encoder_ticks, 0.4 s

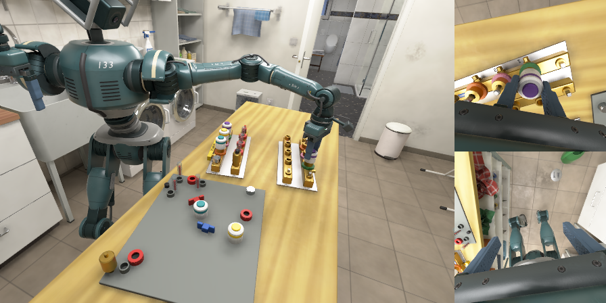R joints 122 27 -88 107 -57 98 -98, 347 -63 1152, 0 0 -100, 0 -100 0, 110. L joints 68 111 -82 62 -78 83 -1, 147 763 955, 0 0 -100, 74 -67 0, 39. Torso joints 383. Base. Camera 871 473 1383, -85 -1 -52, -5 100 6
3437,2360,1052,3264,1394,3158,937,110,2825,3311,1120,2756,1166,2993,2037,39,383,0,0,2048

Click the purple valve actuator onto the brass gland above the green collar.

3438,2354,1051,3259,1394,3158,937,110,2828,3303,1091,2747,1178,2972,2031,0,383,0,0,2048
